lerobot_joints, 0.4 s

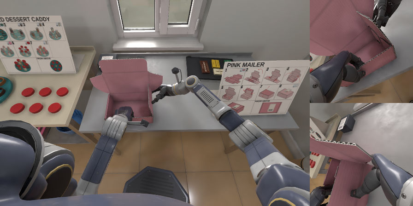R joints 11 50 -66 49 99 -56 24, 511 110 845, -58 73 -37, 79 39 -47, 96, tips 16 -10 122, 24 106 124, 6 108 125, -10 41 66, -21 39 59. L joints -6 -20 -4 123 -18 -65 25, 372 192 813, 7 1 -100, -97 -24 -7, 0, tips 15 -41 123, 26 -52 125, 5 -52 123, -11 -43 56, -22 -42 51. Torso joints 580. Base. Head 10 57. Camera 100 12 1429, 54 10 -83, 18 -98 0
{"right_j1.pos": 10.8, "right_j2.pos": 50.2, "right_j3.pos": -65.6, "right_j4.pos": 49.5, "right_j5.pos": 99.2, "right_j6.pos": -55.9, "right_j7.pos": 23.6, "right_grip.pos": 100, "right_thumb_x.pos": 15.5, "right_thumb_y.pos": -9.6, "right_thumb_z.pos": 122.3, "right_index_x.pos": 23.7, "right_index_y.pos": 105.5, "right_index_z.pos": 124.3, "right_middle_x.pos": 6.3, "right_middle_y.pos": 108.4, "right_middle_z.pos": 124.9, "right_ring_x.pos": -10.0, "right_ring_y.pos": 40.6, "right_ring_z.pos": 66.2, "right_little_x.pos": -21.0, "right_little_y.pos": 39.0, "right_little_z.pos": 59.4, "left_j1.pos": -6.0, "left_j2.pos": -20.2, "left_j3.pos": -3.8, "left_j4.pos": 122.9, "left_j5.pos": -17.5, "left_j6.pos": -64.8, "left_j7.pos": 25.4, "left_grip.pos": 0, "left_thumb_x.pos": 14.8, "left_thumb_y.pos": -40.9, "left_thumb_z.pos": 123.3, "left_index_x.pos": 25.6, "left_index_y.pos": -52.0, "left_index_z.pos": 124.8, "left_middle_x.pos": 5.2, "left_middle_y.pos": -52.4, "left_middle_z.pos": 123.4, "left_ring_x.pos": -10.5, "left_ring_y.pos": -43.1, "left_ring_z.pos": 55.7, "left_little_x.pos": -22.0, "left_little_y.pos": -41.6, "left_little_z.pos": 50.9, "t1.pos": 580.0, "forward.pos": 0.0, "left.pos": 0.0, "turn_left.pos": 0.0, "pan.pos": 10.4, "tilt.pos": 56.5}

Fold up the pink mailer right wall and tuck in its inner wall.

{"right_j1.pos": 19.5, "right_j2.pos": 43.8, "right_j3.pos": -74.5, "right_j4.pos": 65.5, "right_j5.pos": 85.1, "right_j6.pos": -38.3, "right_j7.pos": 41.6, "right_grip.pos": 100, "right_thumb_x.pos": 18.5, "right_thumb_y.pos": -8.6, "right_thumb_z.pos": 122.3, "right_index_x.pos": 24.3, "right_index_y.pos": 106.1, "right_index_z.pos": 123.6, "right_middle_x.pos": 6.5, "right_middle_y.pos": 104.0, "right_middle_z.pos": 125.9, "right_ring_x.pos": -10.1, "right_ring_y.pos": 39.8, "right_ring_z.pos": 65.4, "right_little_x.pos": -21.4, "right_little_y.pos": 38.2, "right_little_z.pos": 58.7, "left_j1.pos": -6.0, "left_j2.pos": -20.4, "left_j3.pos": -3.6, "left_j4.pos": 121.0, "left_j5.pos": -17.2, "left_j6.pos": -63.9, "left_j7.pos": 25.4, "left_grip.pos": 0, "left_thumb_x.pos": 20.2, "left_thumb_y.pos": -75.9, "left_thumb_z.pos": 103.4, "left_index_x.pos": 18.7, "left_index_y.pos": -34.5, "left_index_z.pos": 116.0, "left_middle_x.pos": 5.0, "left_middle_y.pos": -37.1, "left_middle_z.pos": 114.6, "left_ring_x.pos": -10.8, "left_ring_y.pos": -43.5, "left_ring_z.pos": 55.4, "left_little_x.pos": -21.6, "left_little_y.pos": -41.5, "left_little_z.pos": 50.9, "t1.pos": 579.2, "forward.pos": 0.0, "left.pos": 0.1, "turn_left.pos": 0.0, "pan.pos": 10.4, "tilt.pos": 56.5}
